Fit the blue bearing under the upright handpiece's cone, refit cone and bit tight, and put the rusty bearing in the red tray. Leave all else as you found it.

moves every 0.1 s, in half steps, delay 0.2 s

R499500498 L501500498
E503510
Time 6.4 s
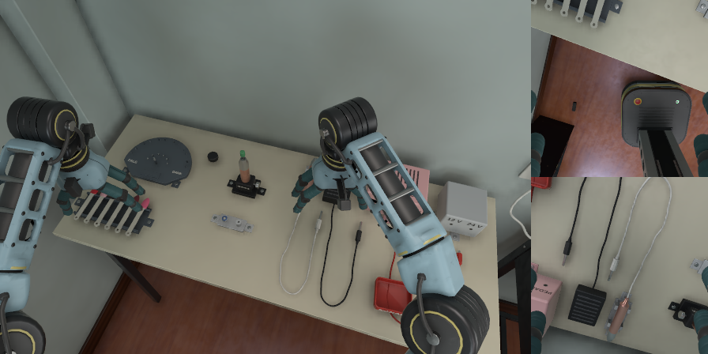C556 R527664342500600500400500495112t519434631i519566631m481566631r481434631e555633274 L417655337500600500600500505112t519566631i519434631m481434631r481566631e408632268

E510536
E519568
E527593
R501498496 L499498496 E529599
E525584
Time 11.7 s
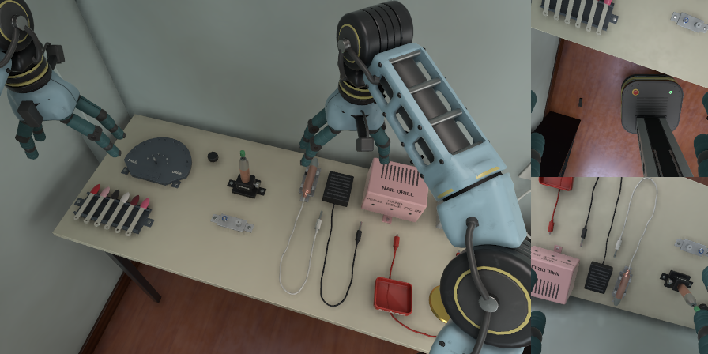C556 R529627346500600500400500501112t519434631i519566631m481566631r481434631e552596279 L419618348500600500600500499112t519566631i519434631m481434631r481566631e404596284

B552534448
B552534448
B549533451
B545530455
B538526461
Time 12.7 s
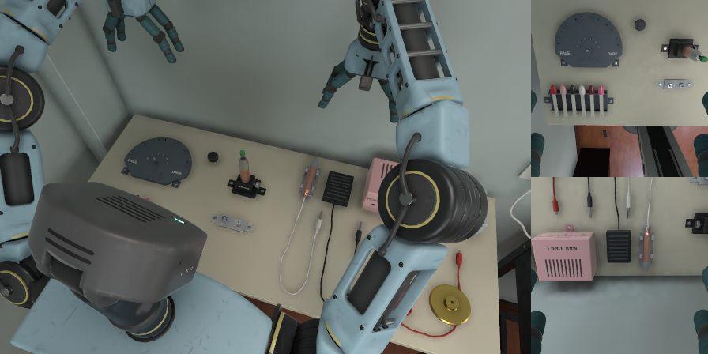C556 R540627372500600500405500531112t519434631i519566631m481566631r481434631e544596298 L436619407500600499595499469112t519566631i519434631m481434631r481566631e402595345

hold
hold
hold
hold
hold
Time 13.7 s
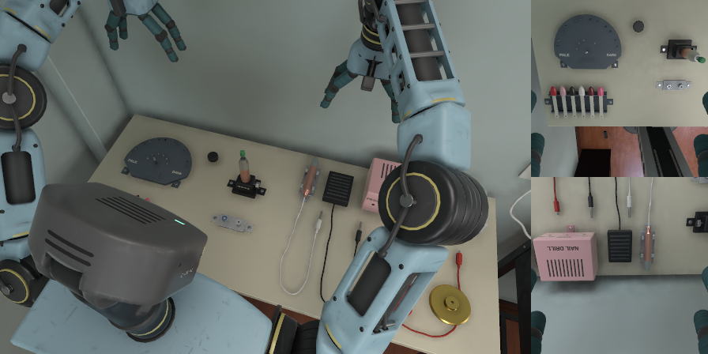C556 R541627372500600500405500531112t519434631i519566631m481566631r481434631e544596299 L436618406500600500595500469112t519566631i519434631m481434631r481566631e403596345

R488596481t500512500e563528479 L554578470t500488500i500512500m500512500r500488500e457514513
R486622478t500511500i500489500m500489500r500511500e569536476 L572598461t500489500i500511500m500511500r500489500e463518516
R483640475t500511499i500490499m500490499r500510499e571548482 L583610455t500489500i500511500m500511500r500489500e477518516
R481648476t500511496i500489498m500489498r500511498e569556490 L585616452502500499500t500489500i500511500m500511500r500489500e493518517
R480648474t500511489i500489493m500489493r500511493e561562496 L587620451t500489500i500511500m500511500r500489500e502526526
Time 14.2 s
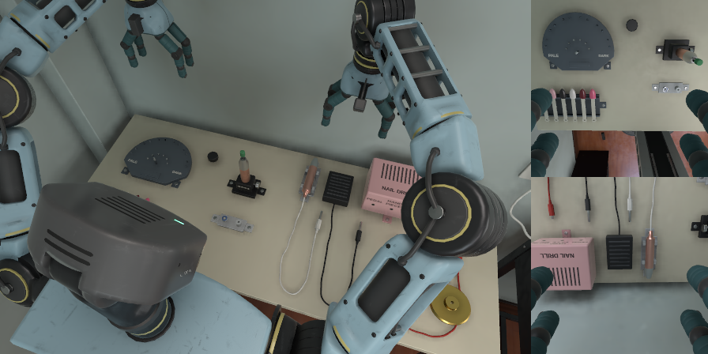C556 R539642369501600500405501531088t519448631i519553632m481553632r481447632e555601295 L445631402500600500595500469088t519552631i519447631m481447631r481553631e397597347

R480642474t500517483i500486486m500486486r500514486 L587622451t500489500i500511500m500511500r500489500
R482622478t500514485i500484483m500484483r500516483 L587622451t500489500i500511500m500511500r500489500
R486594482t500511489i500487486m500487486r500513486 L586622454t500489500i500511500m500511500r500489500
R491558487t500503496i500491490m500491490r500509490 L585622452t500495500i500510500m500510500r500490500
Rt500502497i500497496m500497496r500503496 L582618454t500496500i500505500m500505500r500495500
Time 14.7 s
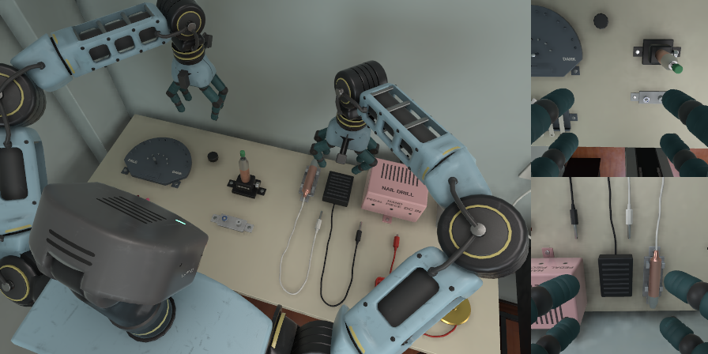C556 R536671365500600500405500531044t519471614i519532617m481532617r481468617e564611294 L463655393499600500595501469054t519534631i519464632m481464632r481536632e400602351

Rt500502498i500498497m500498497r500502497 L569602460t500496499i500505499m500505499r500495499
Rt500502499i500497499m500497499r500503499 L554580470t500489497i500514496m500514496r500486496e548520511
R497500499t500507497i500489495m500489495r500511495 L533550481t500499500i500501500m500501500r500499500
Rt500502499i500497499m500497499r500503499 Lt500503501
Rt500498500i500502500m500502500r500498500
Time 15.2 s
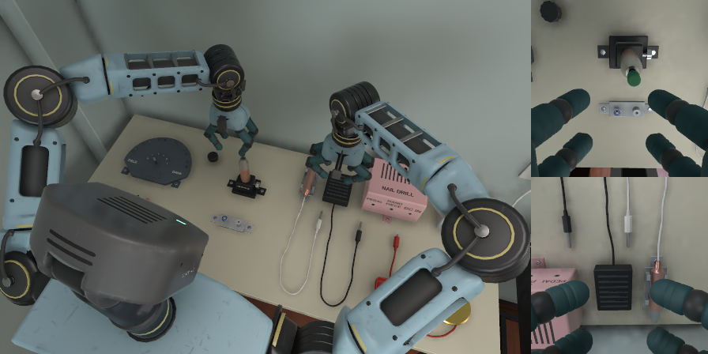C556 R535676364500600500405500531033t519476609i519524610m481524610r481476610e565612294 L477676385499600500595501470031t519523630i519477630m481477630r481523630e409606354

hold
Rt500498501 Li500499500m500499500r500501500
R499498498
hold
hold
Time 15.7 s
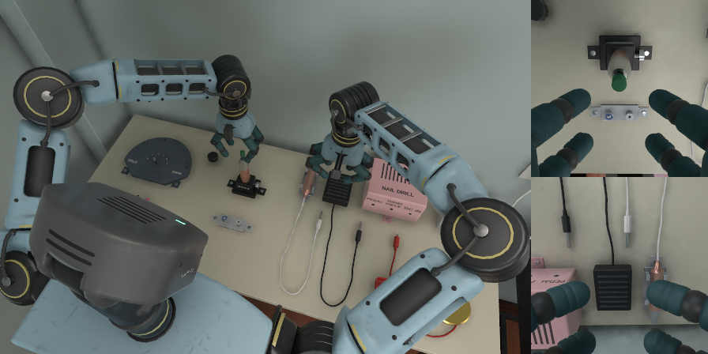C556 R535676364500600500405500531033t519475609i519524609m481524609r481476609e565612294 L479678385500600500595500470040t519528631i519472631m481472631r481528631e410607354

R498498496 L496498497
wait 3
L499518498t500495500i500505500m500505500r500495500
L497536499
L497544499t500499500i500502500m500502500r500498500
L497538499t500492498i500513497m500513497r500487497
L499524498t500499500i500501500m500501500r500499500
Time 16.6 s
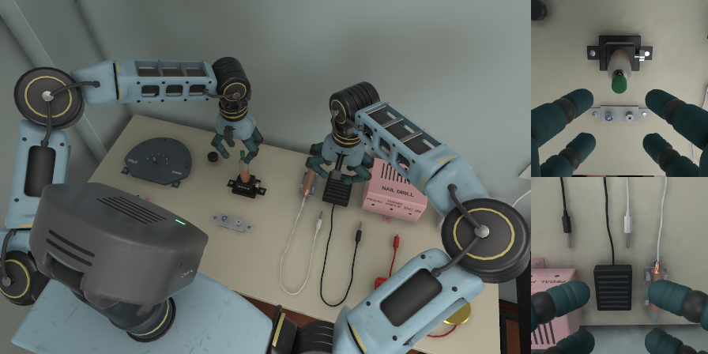C556 R535676364500600500405500531033t519475609i519524609m481524609r481476609e565612294 L479681385500600500595500469032t519524631i519476631m481476631r481524631e410608355

L498512496t500493498i500510497m500510497r500490497
Lt500502501i500496501m500496501r500504501
hold
hold
hold
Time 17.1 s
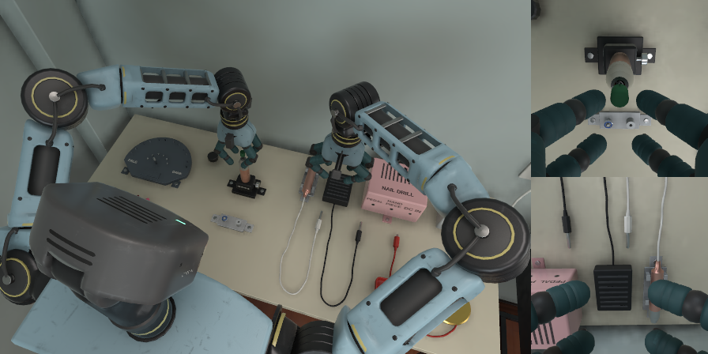C556 R535676364500600500405500531033t519475609i519524609m481524609r481476609e565612294 L479685385500600500595500470023t519520631i519481630m481481630r481519630e410609356

L497506499t500495500i500504500m500504500r500496500
L498512501
Lt500494500i500505500m500505500r500495500
Lt500494500i500505500m500505500r500495500
L499502498t500494500i500504500m500504500r500496500
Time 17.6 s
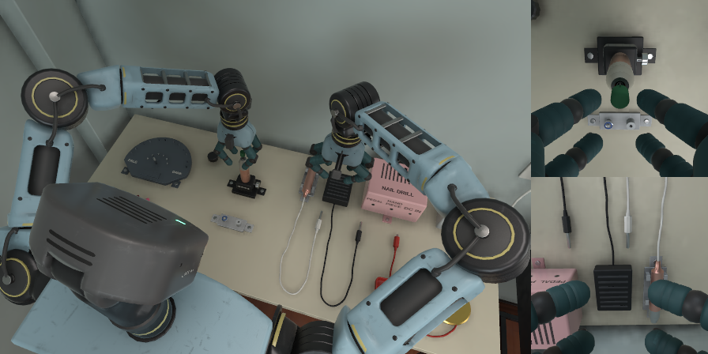C556 R535676364500600500405500531033t519475609i519524609m481524609r481476609e565612294 L478687385500600500595500470020t519518631i519481631m481481631r481519631e411610356

Lt500494500i500505500m500505500r500495500
Lt500500499i500505500m500505500r500495500
Li500502500
R497498499 Li500499500m500505500r500495500
Lm500505500r500495500
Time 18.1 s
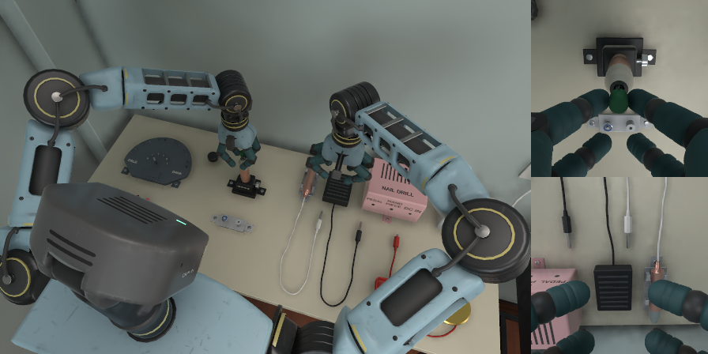C556 R535676364500600500405500531033t519475609i519524609m481524609r481476609e565612294 L479687385500600500595500470011t519513631i519486631m481488631r481512631e411610356

hold
Lt500501500m500505500r500495500
Lt500487494i500523489m500520489r500480489
Lt500473484i500541471m500537470r500463470
Lt500465475i500548454m500545451r500455451
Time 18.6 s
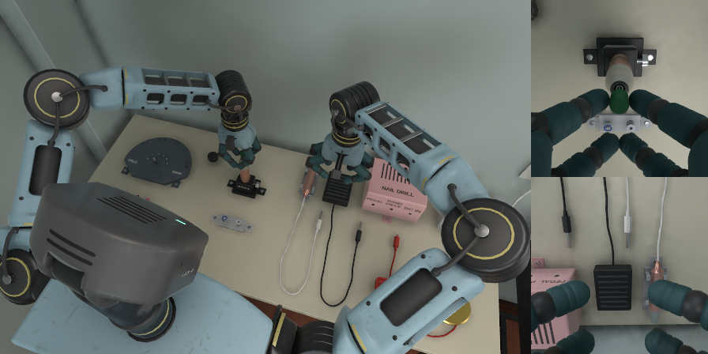C556 R535676364500600500405500531033t519475609i519524609m481524609r481476609e565612294 L479687385500600500595500470012t519514631i519486631m481493631r481507631e411610356

Lm500544453r500456453
Lt500469479i500545459m500542457r500458457
Lt500473484i500540468m500538466r500462466
L499496498t500478488i500535476m500532474r500468474
Lt500483492i500528483m500526482r500474482
Lt500485493i500526485m500524484r500476484
L499496498t500484493
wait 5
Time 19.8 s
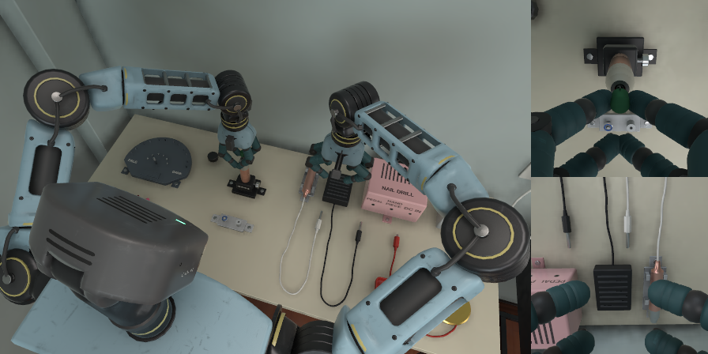C556 R535676364500600500405500531033t519475609i519524609m481524609r481476609e565612294 L479687385500600500595500470007t518512630i519489630m481495630r481505630e411610356

L499496498
L499494498
L499490498
L499486498
L499484498t500480489i500531480m500529479r500471479
L499486498t500484492i500526485m500524484r500476484
L497486499
L499482498t500484493
L499480498
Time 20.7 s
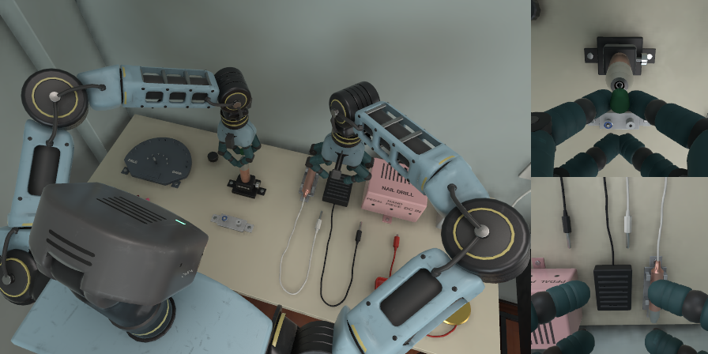C556 R535676364500600500405500531033t519475609i519524609m481524609r481476609e565612294 L479685385500600500595500470007t518511629i519489630m481495630r481505630e410609356

L499476498
L497472499
L497472499
L497476499
L498482496
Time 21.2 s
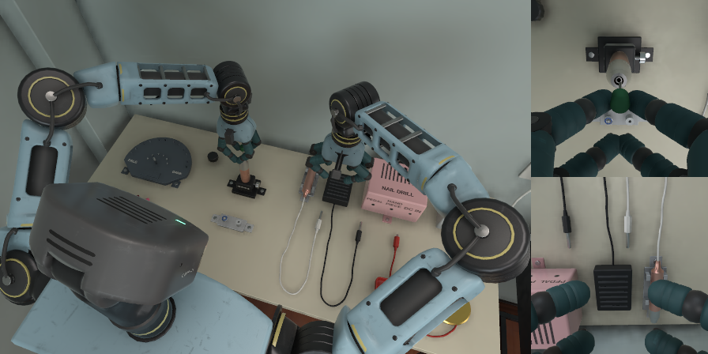C556 R535676364500600500405500531033t519475609i519524609m481524609r481476609e565612294 L479681385500600500595500470007t518512630i519489630m481495630r481505630e410608355

L498490496
hold
hold
hold
hold
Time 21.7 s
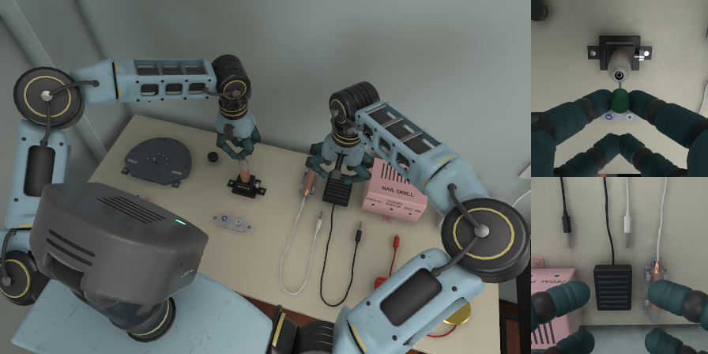C556 R535676364500600500405500531033t519475609i519524609m481524609r481476609e565612294 L479678385500600500595500470007t518512630i519489630m481495630r481505630e410607355

hold
L497500499
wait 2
R474502511500504500500 L471500501t500486494i500523488m500521487r500479487
R447506527500506500500 L441498503t500488495i499520490m500518489r500482489e452490498
R412512547500512500500 L401494508t500489495i499518491m500517490r500483490e412496500
R383516562502516499500 L371492512t500490496i499517492m500515491r500485491e385504498
R367520570502520499500 L353492515i499518492m500516491r500484491e366522497
R362522573502522499500 L345492514t500488495i499520490m500519489r500481489e360534490
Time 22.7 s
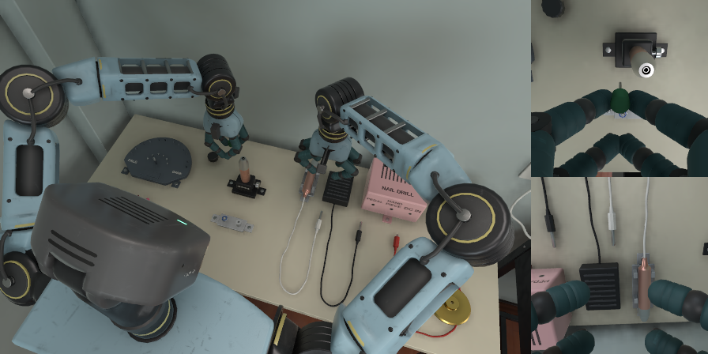C556 R524678370500600499407500536033t519475609i519524609m481524609r481476609e558611303 L467677386500600500595500470007t518512630i519489630m481495630r481505630e398606354

R361524575501522502500 L344492512t500486494i499523488m500521488r500479488e361548483
R363524574501522502500 L346492511t500484493i499526486m500523486r500477486e367556476
R362530573503522501500 L349492512t500483492i499528484m500526483r500474483e376564469
R367540570503522501500 L353492512t500481491i499530482m500528481r500472481e390566464
R395566554503518501500 L375492510i499530482m500527481r500473481
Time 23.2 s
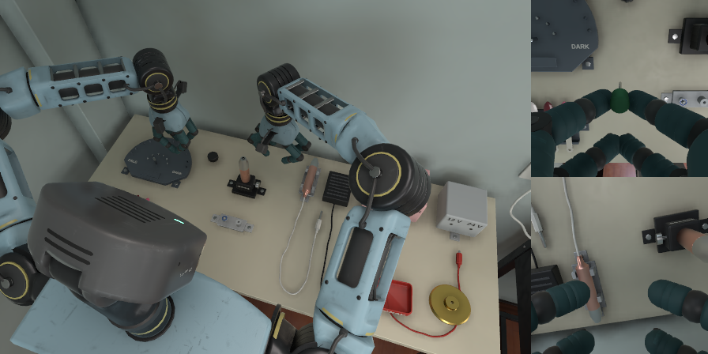C556 R497682386501600499413501549033t519475609i519524609m481524609r481476609e535615321 L436676389501600500595499469007t518511630i519489630m481495630r481505630e369615351

R427588537503514501500 L403494507t500482491i499529482
R462588517 L441496503i499529482m500527482r500473482
R486576507
R498558501 L490498498t500484493i499526485m500524485r500476485
R501546497 Lt500490496i499518491m500515491r500485491
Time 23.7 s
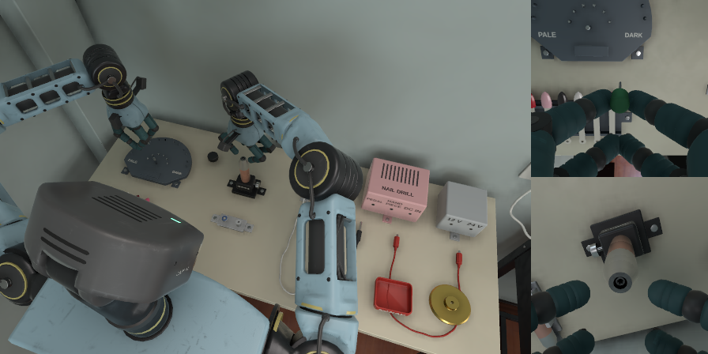C556 R482697394501600499418501557033t519476609i519524609m481524609r481476609e520627329 L418675391501600500595499469007t518511630i519489630m481495630r481505630e356623345

R501530497 Lt500493498i499513494m500511494r500489494
Li499513494
R501504497 Li499514494
Lt500492497i499513494
hold
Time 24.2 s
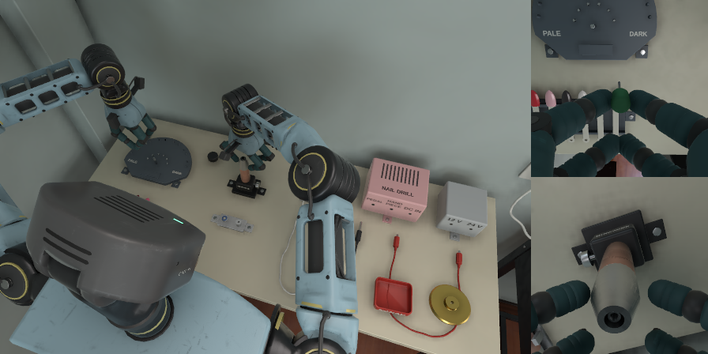C556 R482704394501600500418501557033t519476609i519524609m481524609r481476609e520629330 L417675391500600500595500469008t518512631i519489631m481494630r481506630e356623345

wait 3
R503500496 L503498496
hold
hold
L503498496
hold
hold
R503498496t500505500i500495500m500495500r500505500
hold
R503496496t500505500i500495500m500495500r500505500
Rt500505500i500495500m500495500r500505500
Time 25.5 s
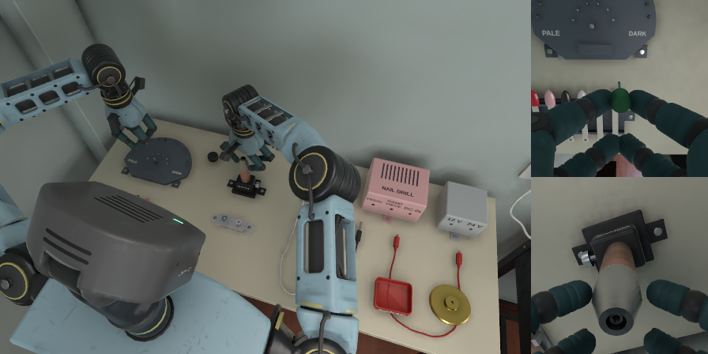C556 R483704394501600500418501557026t519479609i519521609m481521609r481479609e520629330 L417675391500600500595500469008t518512631i519489631m481494630r481506630e356623345

R501498497501494502500t500500499i500495500m500495500r500505500
R499498498501488502500i500500499m500495500r500505500
R499498498500478500500t500499499m500495500r500505500 Li499513494
R497498499500468500500m500495500r500505500 Li499513494
R495498498500454500500m500495500r500505500 Li499513494
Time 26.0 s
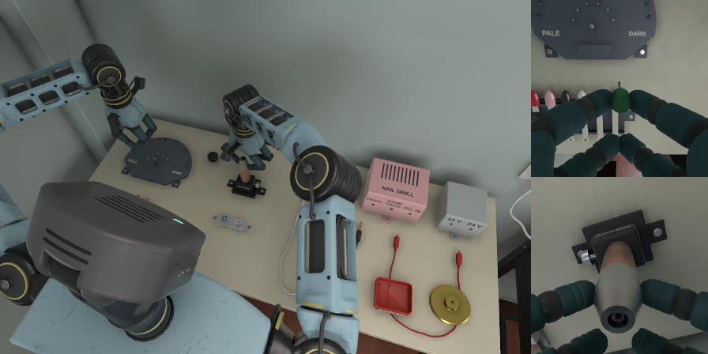C556 R483703394500600500415500553024t519480609i519519609m481514609r481486609e521629330 L417675391500600500595500469008t518512631i519489631m481494630r481506630e356623345

R491500500500436500500m500495500r500505500 Lt500491496i499513494
R487500500500408500500m500495500r500505500 Li499513494
R481500498500382500500m500495500r500505500 Li499513494
R479498495500366500500t500503498i500495497m500496497r500504497 Lt500492497i499513494
R480498492501358502500t500512492i500483488m500486487r500514487 Li499514494
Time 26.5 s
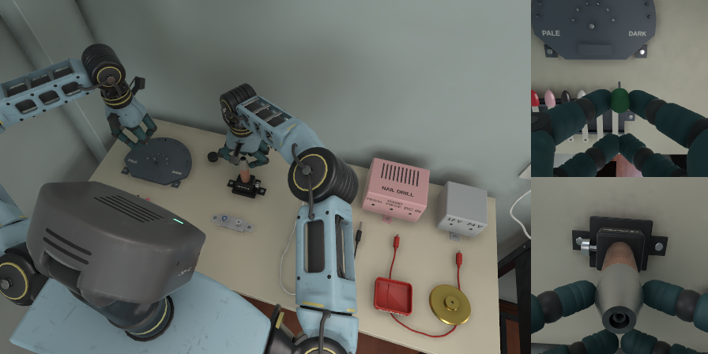C556 R480703394500600500400500506024t519480609i519520609m481507609r481493609e519632330 L417675391500600500595500469008t518512630i519488631m481494630r481506630e356623345

R482498487501354502500t500518486i500476478m500480476r500520476 Li499514494
R484498481501352502500t500518485i500475475m500479474r500521474 Li499514494
R486496478500350500500t500517486i500475475m500479476r500521476 Li499514494
R490496476502350499500m500479477r500521477 Li499514494
R495496473500350500500 Li499514494
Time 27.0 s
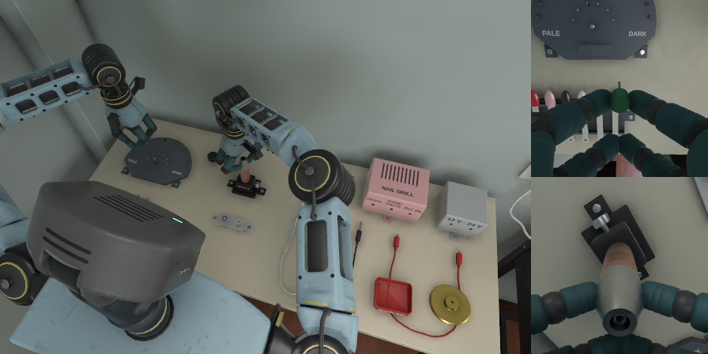C556 R476704392500600500441500419018t519483607i519517608m481504606r481496606e520634331 L417675391500600500595500469008t518512630i519488631m481494630r481506630e356623345

R500496473500352500500 Li498514494
R504496473500352500500e521496496 Li498514494
R510496475500352500500e524496494 Li498514494
R515496477501352502500 Li498514494
R519496479500352500500 Li498514494
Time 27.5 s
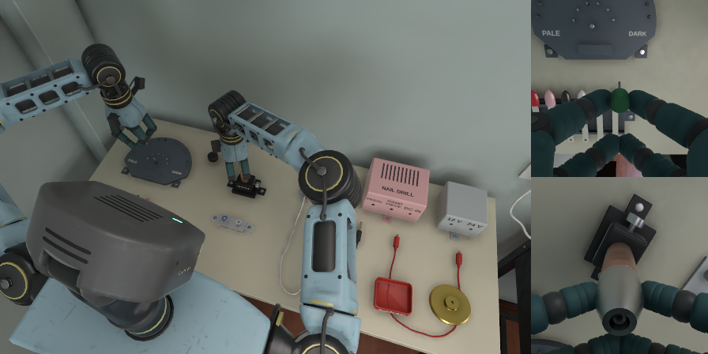C556 R476704388500600500539500408018t519483607i519517608m481504606r481496606e525634330 L417675391500600500595500469008t518512630i519488631m481494630r481506630e356623345

R521496485500352500500 Li498514494
R523496488500352500500 Li498514494
R525496492501352502500 Li498514494
R526496498501352502500 Li498513494
R526496502500352500500 L502498499i498513494
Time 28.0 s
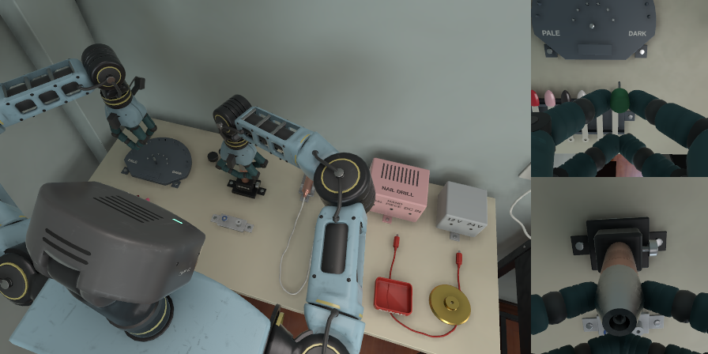C556 R479703385500600500599500486018t519483607i519517608m481504606r481496606e531635329 L417675391500600500595500469008t518512630i519488631m481494630r481506630e356623345

R524496508500352500500 Li498514494
R522496511500352500500 Li498514494
R519496515500352500500 Li498514494
R514496518501352502500 Li498513494
R510496520501352502500 Li498513494
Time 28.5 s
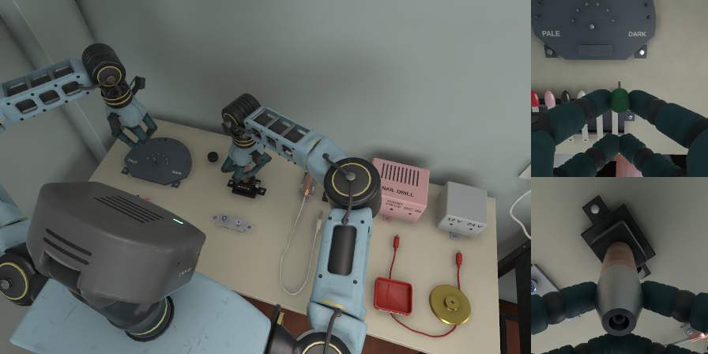C556 R484703386501600500563500577018t519483607i519517608m481504606r481496606e533639329 L418675391500600500595500469008t518512630i519488631m481494630r481506630e356623345

R506496521500352500500 Li498514494
R501496520500358500500 Li498514494
R498496514500396500500 Li498513494
Li498513494
R501496502500476500500 Li498513494
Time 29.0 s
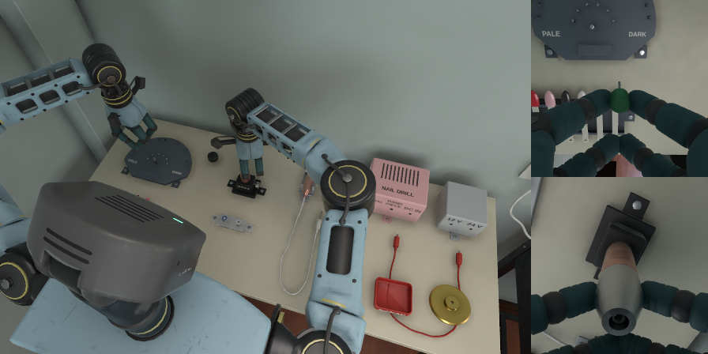C556 R485703391500600500472500596018t519483607i519517608m481504606r481496606e531641330 L417675391500600500595500469008t518512630i519488631m481494630r481506630e356623345

Li498514494
Li498513494
Li498513494
Li498513494
Rt500509494i500485489m500488489r500512489 Li498513494
Rt500500501i500500499m500501500r500501500 Li498513494
Rt500498500i500502500m500502500r500498500 Li498513494
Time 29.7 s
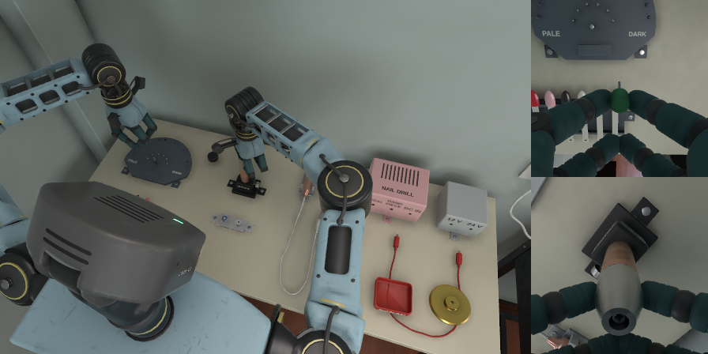C556 R484703391501600500462500593018t519483607i519517608m481505607r481495607e530642330 L417675391500600500595500469008t518512630i519488631m481494630r481506630e356623345

Rt500496499i500504499m500504499r500496499 Li498513494
Rt500494501i500507501m500513500r500486500 Li498513494
Rt500493503i500507502m500515501r500484501 Li498513494
Rt500496502i500503501m500513502r500487502 Li498513494
Rt500501500 Li498513494
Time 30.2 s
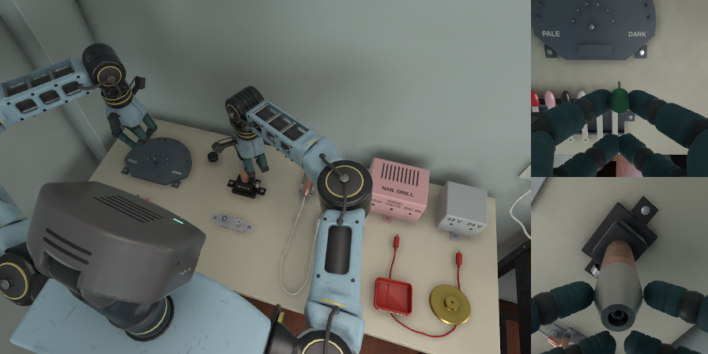C556 R485703392501600500462500593032t519476609i519524609m481516608r481484608e530641330 L418675391500600500595500469008t518512630i519488631m481494630r481506630e357623345

R500500496500502500500t500502499i500499500r500496501 Li498513494
R500500496500506500500 Li498513494
R503500492500532500500m500501500e500494500 Li498513494
R503498485500576500500 Li498513494
R504498478501616502500 Li498513494
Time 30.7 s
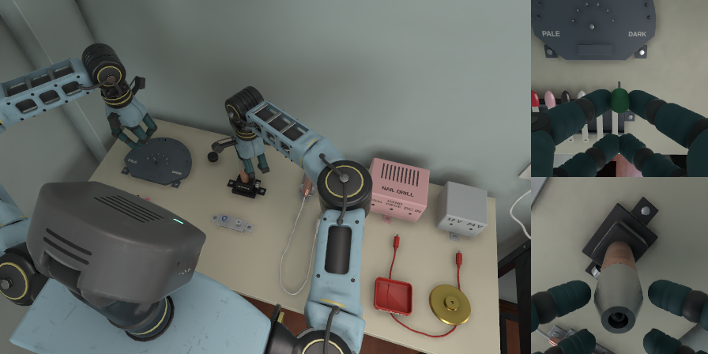C556 R484703391501600500467500594032t519476609i519524609m481523609r481476609e530641330 L417675391500600500595500469008t518512630i519488631m481494630r481506630e356623345

R501498475501640502500 Li498513495
R495498473500650500500 Li498513495
R490498476500654500500 Li498513494
R486498478500654500500e497484499 Li498514494
R482498482500654500500e491484500 Li498514494
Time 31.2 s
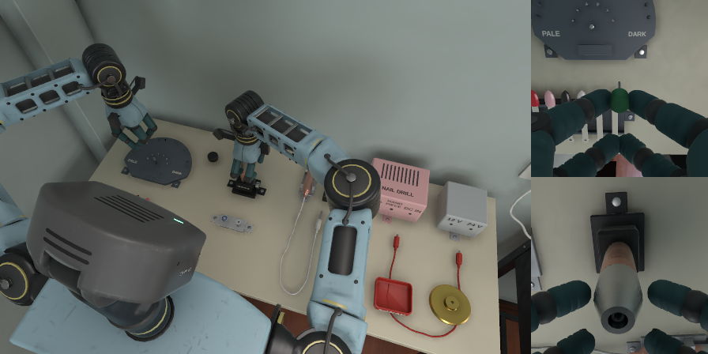C556 R484703387500600500553500585032t519476609i519524609m481524609r481476609e533639329 L418675391500600500595500469008t518512630i519488631m481494630r481506630e356623345

R479498486500654500500e485482501 Li498514494
R478498491500654500500 Li498514494
R478498496500654500500 Li498513494
R479500502500654500500 Li498513494
R479500506500654500500 Li498514494
